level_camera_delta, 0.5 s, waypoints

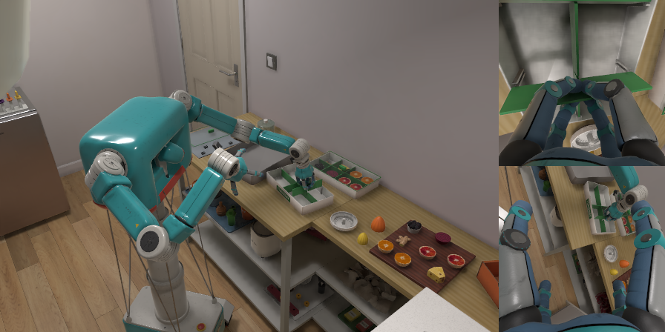R -54 762 1152, 18 64 75, 97 4 -26, 126, tips 0 -73 123, 72 0 123, 0 72 123, -72 0 123. L 229 1096 1525, 21 97 9, 29 -15 95, 1, tips 0 7 122, 7 0 122, 0 -8 122, -7 0 122. Base. Camera 1172, -2 54 84, 100 3 0

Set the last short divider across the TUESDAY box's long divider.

R500500500 L499513500500500499499t500480485i468500471m500531474r531500472 B500500500
